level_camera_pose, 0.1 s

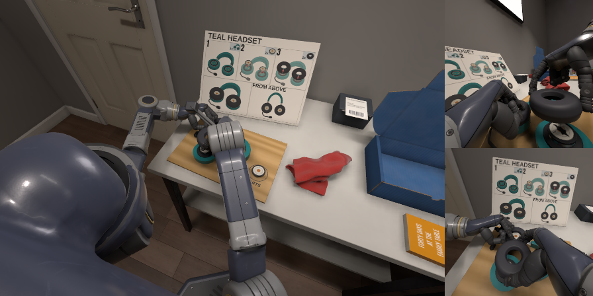R -30 481 436, -42 87 27, 53 0 85, 81, tips 16 0 125, 24 95 126, 6 95 125, -10 43 56, -22 42 51. L -27 516 511, 69 63 -36, -72 54 -42, 0, tips 21 -44 80, 19 -49 125, 6 -44 74, -10 -40 66, -22 -38 60. Base. Camera 1340, 0 77 63, 100 0 0
R493620359458587527553500585081t500500500i500500500m500500500r500500500l500500500 L493629378569563464428554458000t500500500i500500500m500500500r500500500l500500500 B500500500

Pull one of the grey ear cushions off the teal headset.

R505619362455587521543501590066t503548494i497473500m500477497 L494631377567564463426553457000t501500500i500512495
